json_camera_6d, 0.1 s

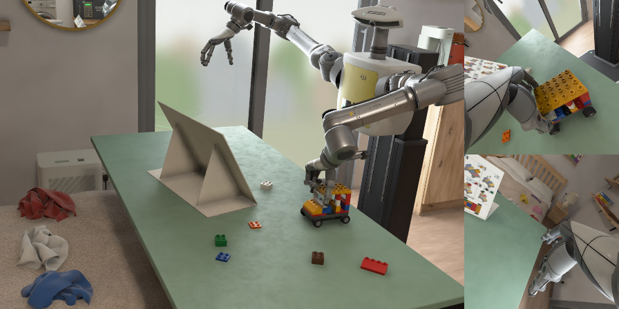R -57 -394 2284, -6 94 34, -92 8 -38, 104, tips 9 -10 133, 25 112 135, 6 113 135, -11 113 131. L 269 123 1631, -3 93 36, 37 34 -87, 49, tips 11 -6 134, 16 -96 135, 7 -47 80, -11 -44 71. Base. Camera 749, 6 -94 -34
{"right": {"position": [-0.057, -0.394, 2.284], "rotation": [0.381, 0.336, -0.861, -0.923, 0.082, -0.376], "gripper": 0.104, "thumb": [0.009, -0.010, 0.133], "index": [0.025, 0.112, 0.135], "middle": [0.006, 0.113, 0.135], "ring": [-0.011, 0.113, 0.131]}, "left": {"position": [0.269, 0.123, 1.631], "rotation": [0.930, -0.102, 0.352, 0.365, 0.343, -0.865], "gripper": 0.049, "thumb": [0.011, -0.006, 0.134], "index": [0.016, -0.096, 0.135], "middle": [0.007, -0.047, 0.080], "ring": [-0.011, -0.044, 0.071]}, "base": [0.000, 0.000, 0.000]}

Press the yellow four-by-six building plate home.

{"right": {"position": [-0.057, -0.394, 2.284], "rotation": [0.381, 0.337, -0.861, -0.923, 0.081, -0.376], "gripper": 0.104, "thumb": [0.009, -0.010, 0.133], "index": [0.025, 0.112, 0.135], "middle": [0.007, 0.113, 0.135], "ring": [-0.011, 0.113, 0.131]}, "left": {"position": [0.270, 0.107, 1.624], "rotation": [0.930, -0.097, 0.354, 0.365, 0.342, -0.866], "gripper": 0.049, "thumb": [0.011, -0.005, 0.134], "index": [0.017, -0.096, 0.135], "middle": [0.007, -0.047, 0.079], "ring": [-0.011, -0.044, 0.071]}, "base": [0.000, 0.000, 0.000]}
